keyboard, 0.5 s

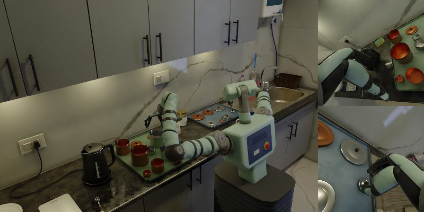R 579 976 2248, 0 100 6, -12 -6 99, 32, tips 13 17 104, 18 61 106, 4 61 106. L -54 714 1391, 0 100 1, 93 0 -37, 81, tips 13 10 103, 18 -89 104, 3 -90 105. Base. Camera 1060, -2 39 92, 100 5 0

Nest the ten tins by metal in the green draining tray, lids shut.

R> d5 f5 w5 L> d7 r3 w6 B 1 -56 0.0
